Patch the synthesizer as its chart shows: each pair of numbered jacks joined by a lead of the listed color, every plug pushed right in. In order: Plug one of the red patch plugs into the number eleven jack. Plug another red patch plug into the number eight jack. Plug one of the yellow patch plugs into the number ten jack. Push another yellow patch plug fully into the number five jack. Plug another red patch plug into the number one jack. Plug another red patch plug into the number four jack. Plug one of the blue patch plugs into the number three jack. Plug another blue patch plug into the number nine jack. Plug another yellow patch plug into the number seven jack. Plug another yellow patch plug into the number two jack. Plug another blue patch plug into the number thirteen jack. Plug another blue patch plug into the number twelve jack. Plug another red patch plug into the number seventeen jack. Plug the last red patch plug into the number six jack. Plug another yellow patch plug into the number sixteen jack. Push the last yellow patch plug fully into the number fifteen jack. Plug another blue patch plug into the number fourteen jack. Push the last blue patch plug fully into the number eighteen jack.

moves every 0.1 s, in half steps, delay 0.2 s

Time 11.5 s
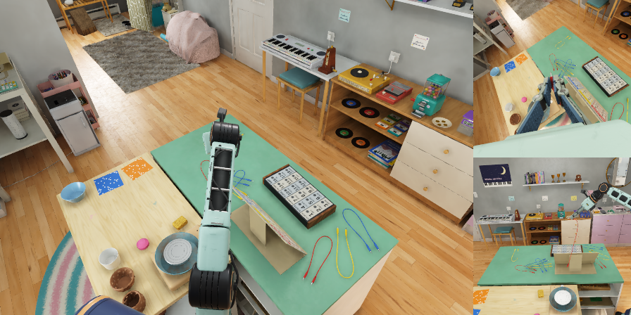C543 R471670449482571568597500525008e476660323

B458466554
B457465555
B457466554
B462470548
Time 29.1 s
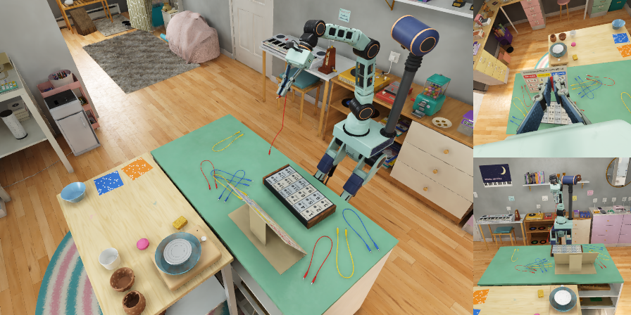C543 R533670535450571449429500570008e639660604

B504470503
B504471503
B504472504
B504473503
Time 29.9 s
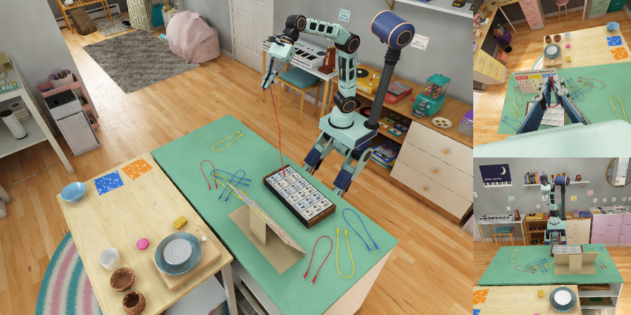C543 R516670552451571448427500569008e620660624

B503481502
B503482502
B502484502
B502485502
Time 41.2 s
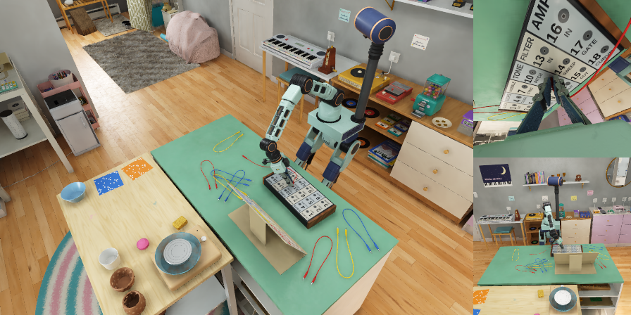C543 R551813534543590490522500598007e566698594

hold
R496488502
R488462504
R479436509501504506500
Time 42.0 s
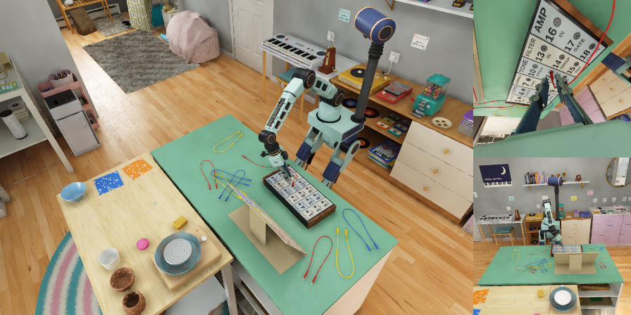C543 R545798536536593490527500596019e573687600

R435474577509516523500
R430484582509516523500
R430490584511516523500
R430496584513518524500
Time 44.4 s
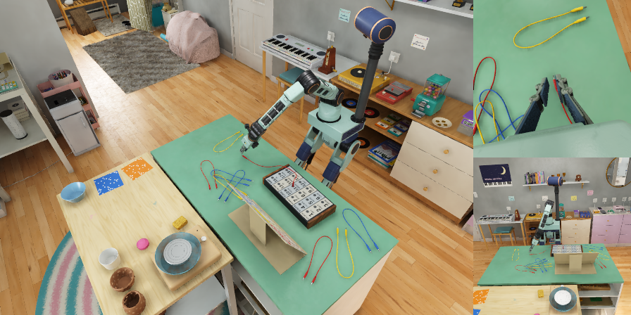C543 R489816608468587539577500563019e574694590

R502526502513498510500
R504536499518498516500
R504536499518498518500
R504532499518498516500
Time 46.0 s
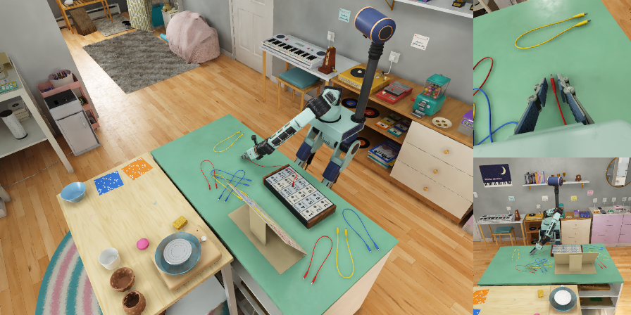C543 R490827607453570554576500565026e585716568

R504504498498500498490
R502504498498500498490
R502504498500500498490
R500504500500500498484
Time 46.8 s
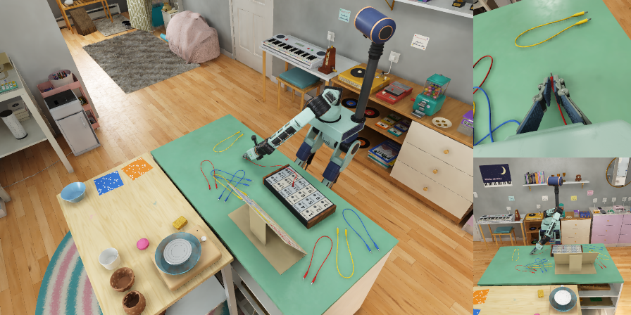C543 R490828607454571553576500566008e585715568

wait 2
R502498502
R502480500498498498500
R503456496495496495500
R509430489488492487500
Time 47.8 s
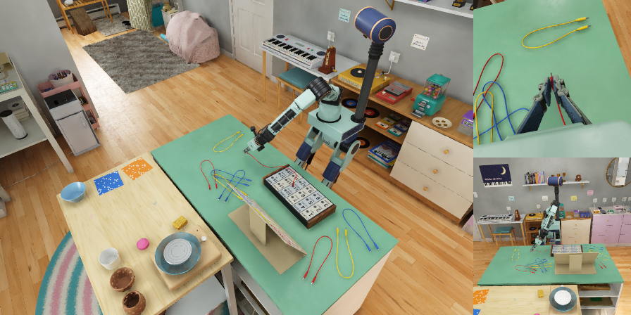C543 R494809603458582539569500573007e586690585

R526410468478484473500
R535420457480482472500
R543432446482482472500
R552456435484484470500
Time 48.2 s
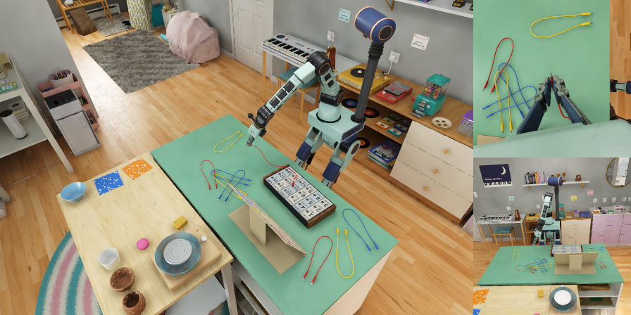C543 R499789596471593521559500581007e587674607

R557474428482484470500
R563490423482482470500
R565498423484482470500
R564504421486482468500
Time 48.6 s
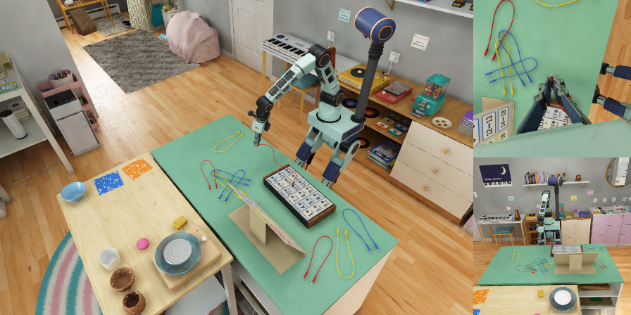C543 R510783583487599507550500587007e588671612

R564506421488482467500
R564506421488482467500
R564504421488484467500
R564504419488484467500
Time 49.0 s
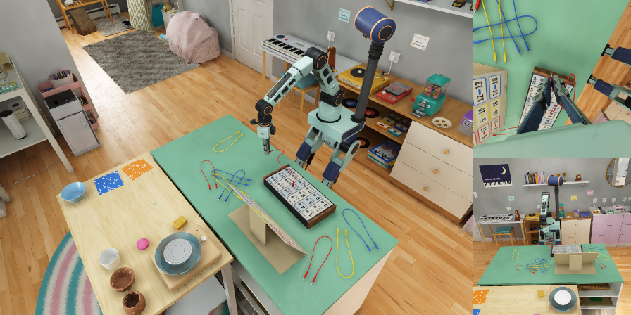C543 R523783566509600497537499593007e584674611

R564506421490484469500
R566506421492482467500
R566508419492482467500
R564516421494484467500
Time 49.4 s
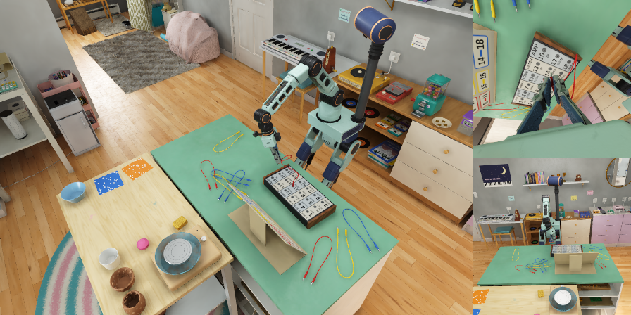C543 R538784546535593492523499597007e575683603

R565526423494484467500
R557544430496484466500
R549562439496484468500
R536572453496486472500
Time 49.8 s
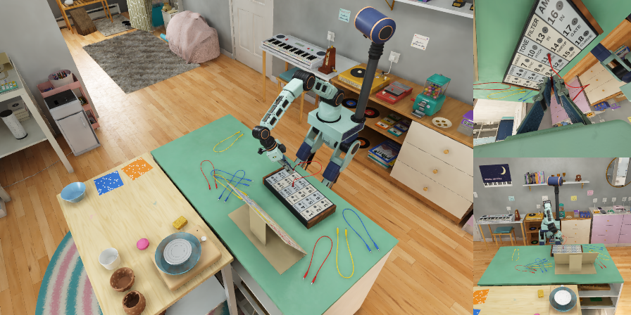C543 R551790529558581494510499599007e566699592

R526570468499490478500
R516558482498496488500
R511544489
R503522494498500500500
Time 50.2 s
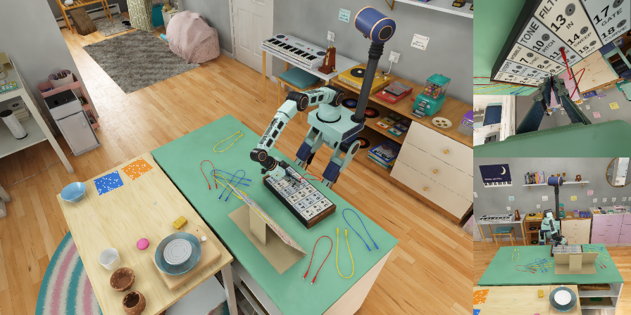C543 R557803522570571499502499600007e561717585

hold
R500502500
hold
hold
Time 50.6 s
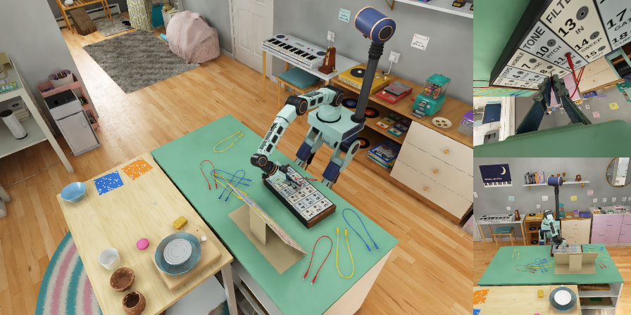C543 R558808521571571498502500600007e560722583

hold
R500508500502500498500
R500516500501500496500
R500518500499500496500
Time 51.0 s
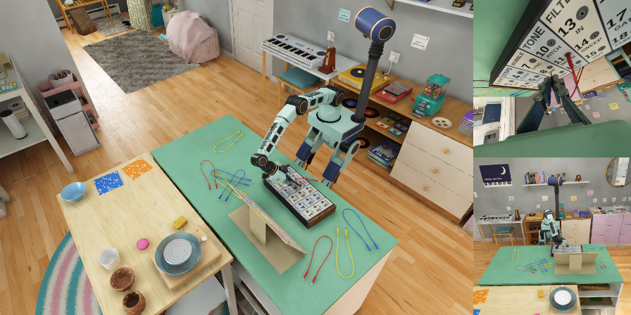C543 R558808521571571498502500600007e560722583

R498514500
R500510500
R500508500
R500508500
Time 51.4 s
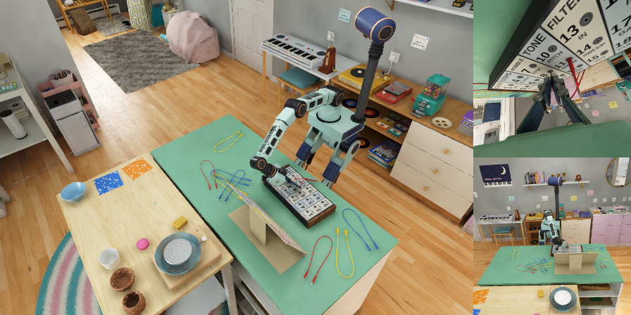C543 R558811521572569498502500600007e559726583

R500510500
hold
hold
R500504500
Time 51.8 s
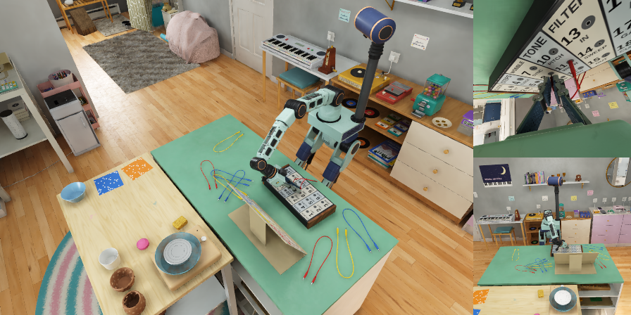C543 R558812521572569498502500600007e559727582

hold
R500504500501500504500
R502504500500500516500
R502502500500500532500
R502500500501500540500
R500498500501500540500
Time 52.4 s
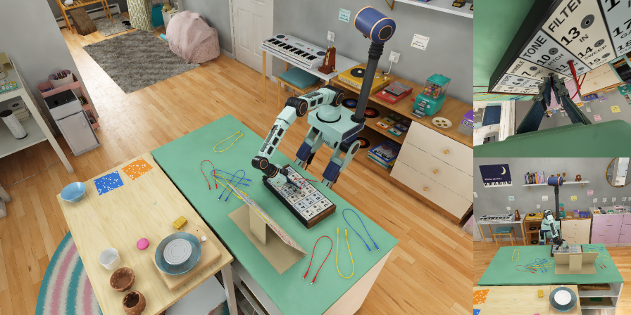C543 R558813521567574498502500600007e560724582

R498504500501500522500
R498510498
R496512499500500500500
hold
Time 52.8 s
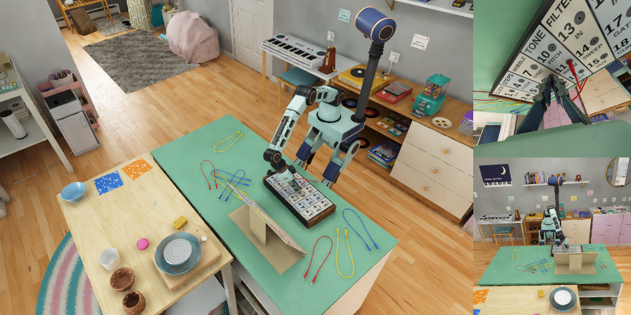C543 R559812521550587499502500600007e569708582

hold
hold
R498514500
R498520500
R498522500
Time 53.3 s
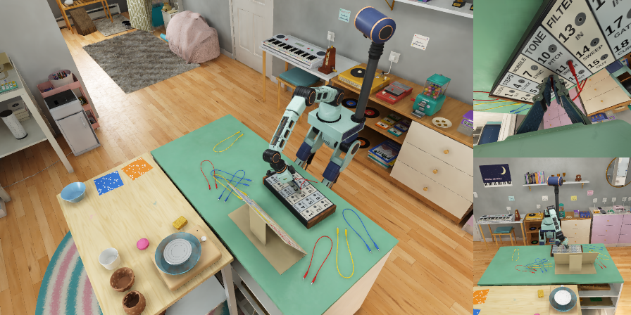C543 R558813521550586499502500600007e569709582

R500524500
hold
hold
hold
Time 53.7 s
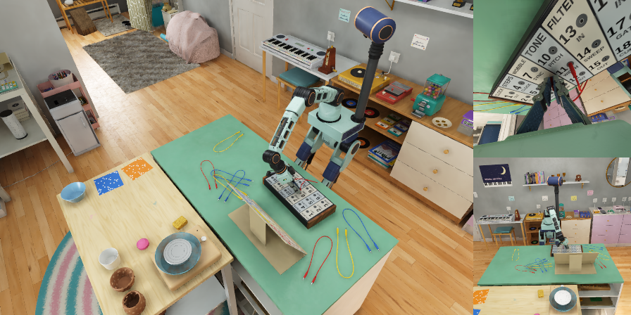C543 R558814521550586499502500600007e569709582

R500510500
R500504500
R500502500
R500498500
R500496500
hold
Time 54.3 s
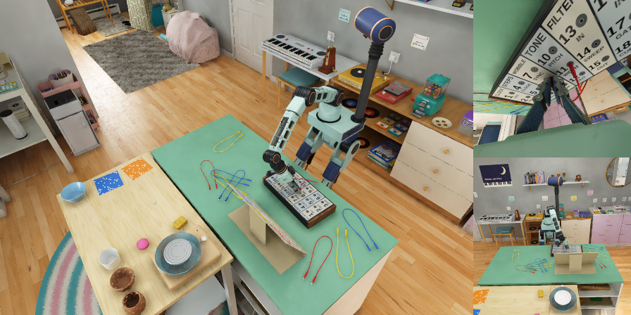C543 R558814521550587499502500600007e569708582

hold
R500494500500500500511
hold
hold
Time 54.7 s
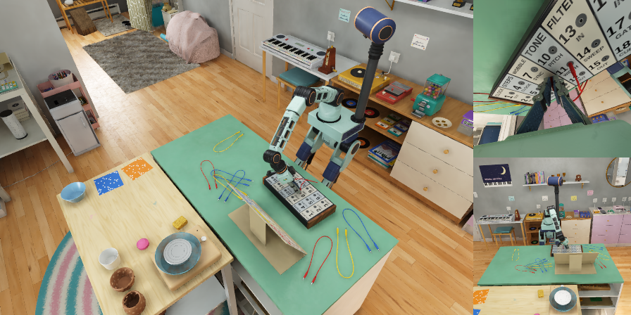C543 R558814521549587499502500600008e569708582

hold
R494488499
R486462500
R478438501
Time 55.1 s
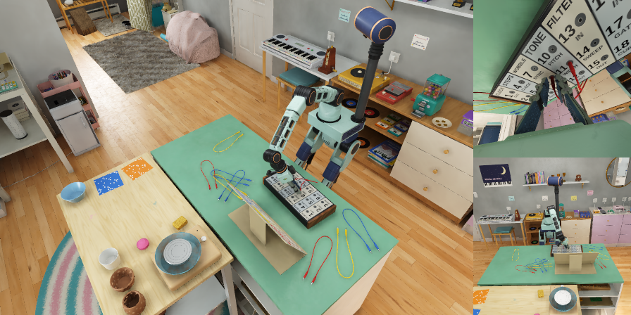C543 R558813521549587499502500600019e569708582

R476426501
R478430499
R482444498
R488466500
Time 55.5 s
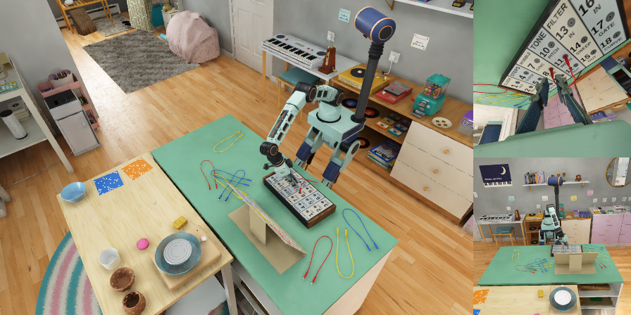C543 R554799521549587499502500600019e570704585

R494486501
hold
hold
hold
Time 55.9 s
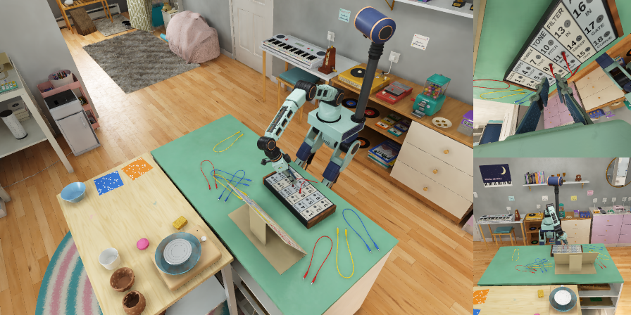C543 R551793521549587499502500600019e570703586

B500502500
B501506500
B502510500
B503513500
B503517501
B504521501
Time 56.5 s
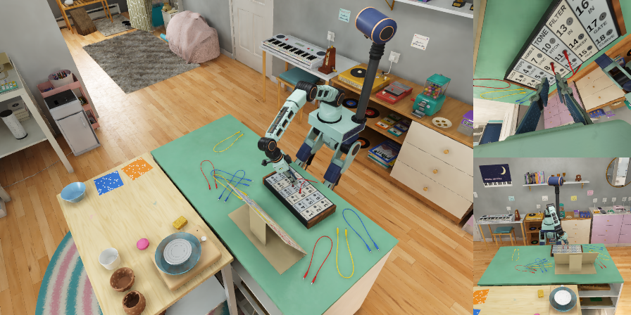C543 R552793519549587499502500600019e571703584

B505524501
B505527500
B505530501
B506532501
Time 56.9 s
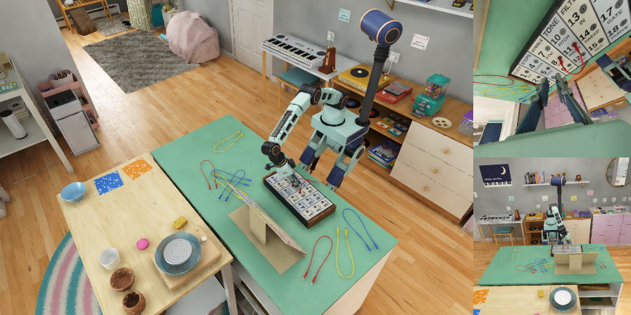C543 R556793511549587499502500600019e574703575

B507534501
B507536501
B507538501
B507538501
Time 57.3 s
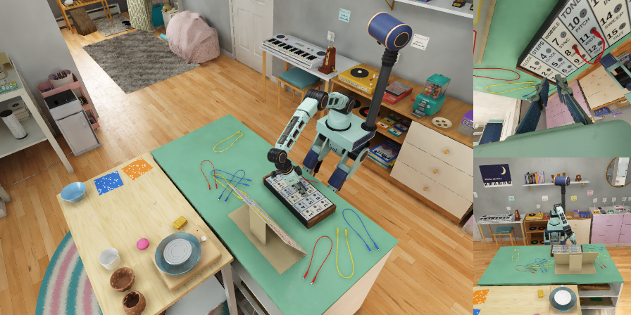C543 R563793496549587499502500600019e582703559

B508539501
B508539501
B507538501
B507537501
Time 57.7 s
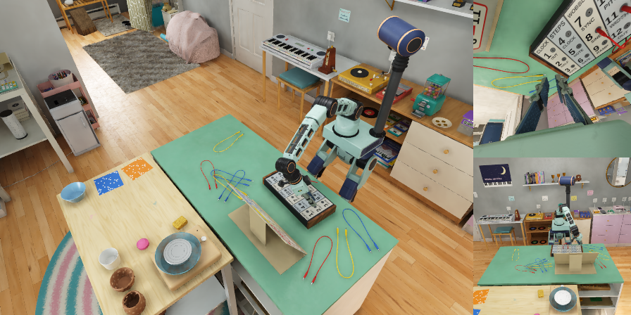C543 R570793482549587499501500600019e588703547

B507535501
B507535501
B506533501
B505530500
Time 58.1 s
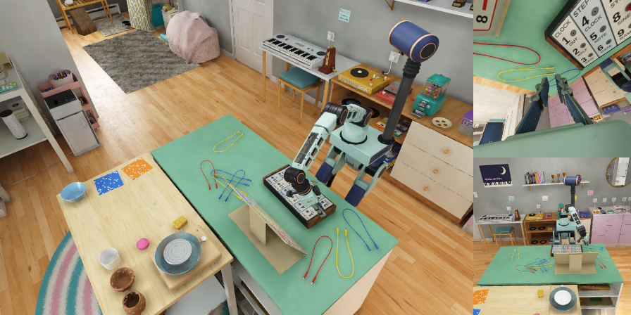C543 R579793465549587500501500600019e597703529

B505528500
B505524501
B504521501
B503518500
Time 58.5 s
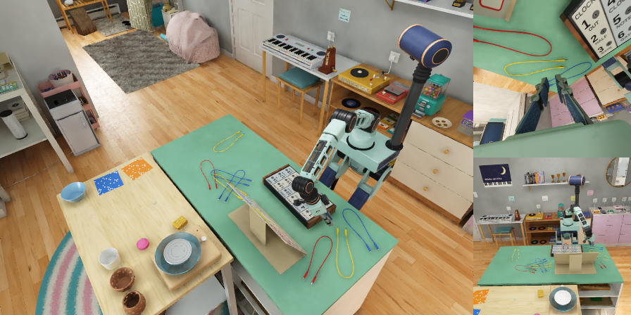C543 R584793455549587500501500600019e601703520

B503514500
B502510501
R500500500 B501506501
hold
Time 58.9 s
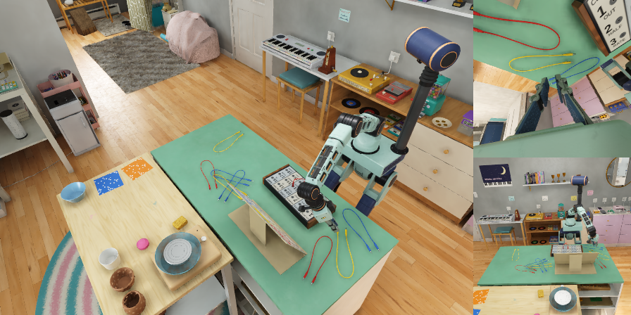C543 R588793447549587500501500600019e605703512

hold
hold
hold
hold
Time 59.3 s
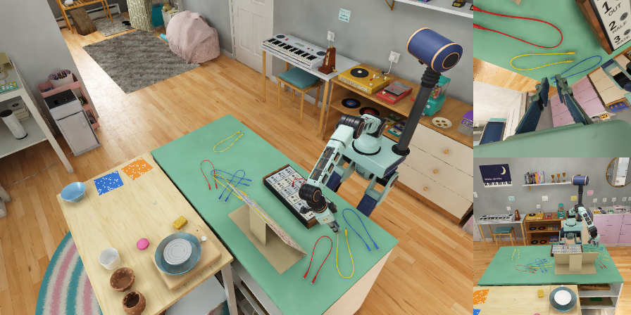C543 R589793446549587500500500600019e606703511

R503504506501508504510
R507508511501516510500
R512510517500524514500
R512514519502530516500
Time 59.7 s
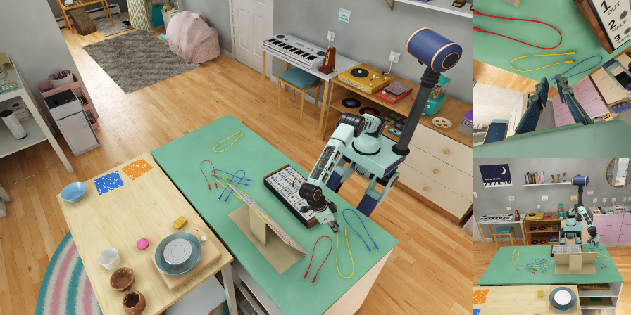C543 R589793446548588498505500600025e607701512

R513516521504532518500
R515516520504532518500
R517516520505532520500
R515514520506532517500
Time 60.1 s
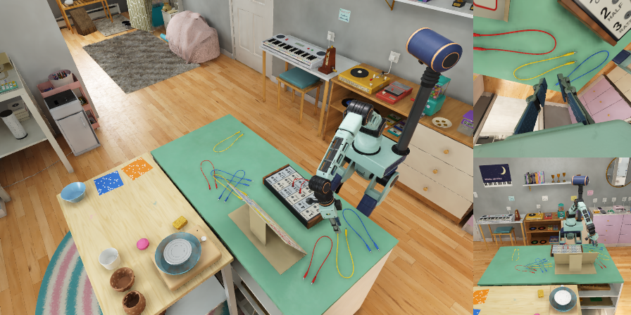C543 R593797451534594490529500596029e616687517

R515514520508532517500
R515518520508532517500
R516516518510530515500
R516516516512530515500
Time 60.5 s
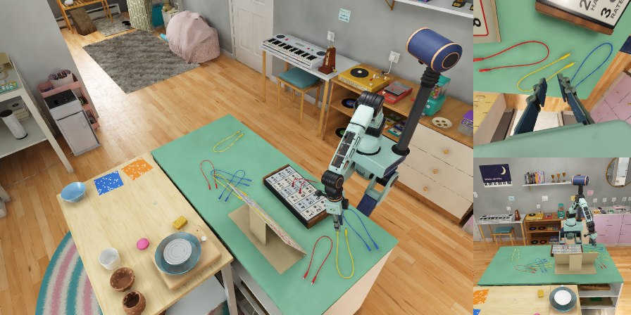C543 R596801455518598488552500585029e626680519

R516516516512532515500
R516516516512532515500
R514518518514532514500
R516518516514532512500
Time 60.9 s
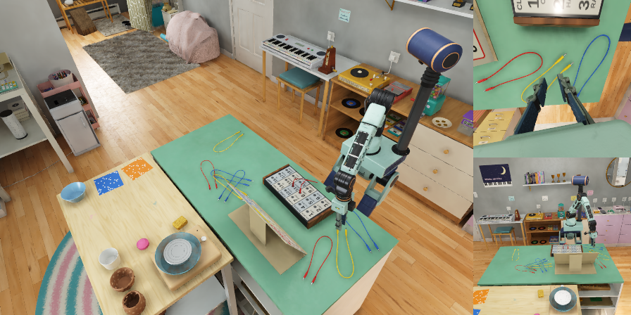C543 R599803458508599493569500573029e633678518

R516518516514532512500
R516516516516532512500
R516516514517532510500
R516518514517532508500
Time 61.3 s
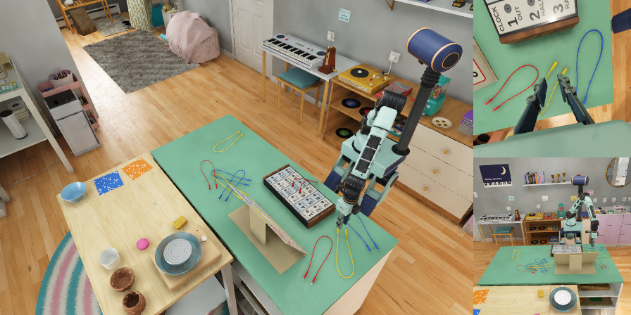C543 R603807462498600503584500554029e642679514

R516518514517532508500
R516518514517532508500
R516518512517532506500
R514518512517530504500
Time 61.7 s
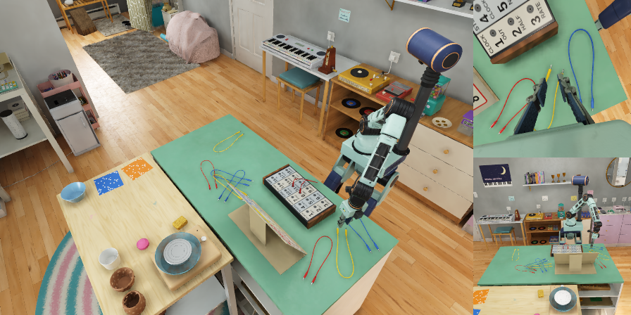C543 R606811465494598516595500532029e649683507

R512516513517528504500
R509514511514524502500
R509512507512520500500
R507508505508514501500
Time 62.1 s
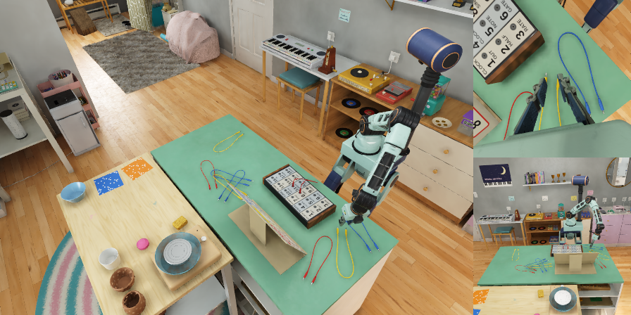C543 R609815467497595531600500508029e653691499

hold
R500500502500502500500
R498500500
hold
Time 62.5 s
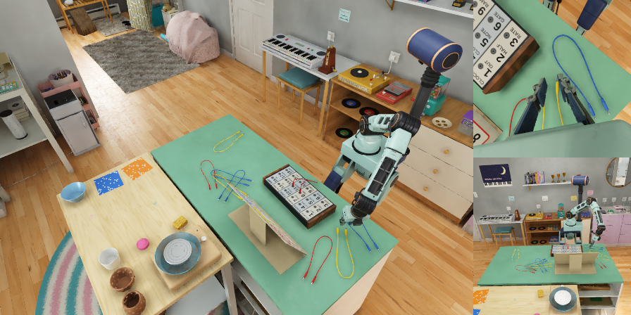C543 R610816468499594534600500502029e653694497

R502502498502500500500
R501506496508500501500
R501512492516502500500
R502518486524504501500
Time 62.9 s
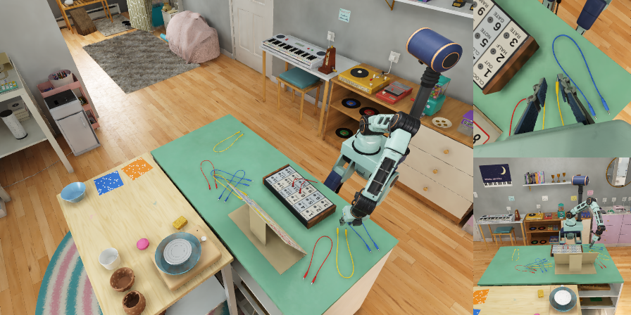C543 R610816468499594535600500501029e653694497

R502524482530504500500
R504526483528502500500
R502524488526502501500
R501520492524502501500
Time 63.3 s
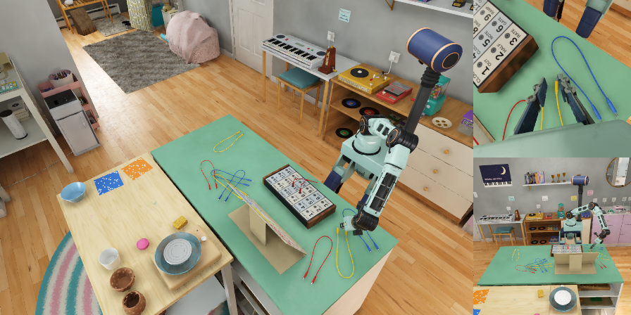C543 R611820465500585552600500499029e652707489

R501520492520502499500
R501518494516502500500
R499516496514502500500
R500518498510502499500
